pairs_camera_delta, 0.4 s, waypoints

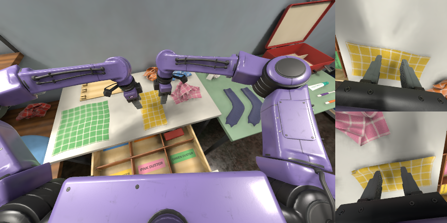R -29 -71 587, -12 55 83, 24 83 -51, 43. L -148 -46 571, 12 50 86, -24 -83 51, 43. Base. Camera 650, 0 -53 -85

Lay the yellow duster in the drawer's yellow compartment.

R: position x=-17 y=+31 z=+46 rotation rx=+0.1 ry=-1.1 rz=-1.9 | L: position x=+17 y=+28 z=+49 rotation rx=-0.1 ry=-1.2 rz=-1.9 | base forward=+0 left=+0 turn_left=+0.0
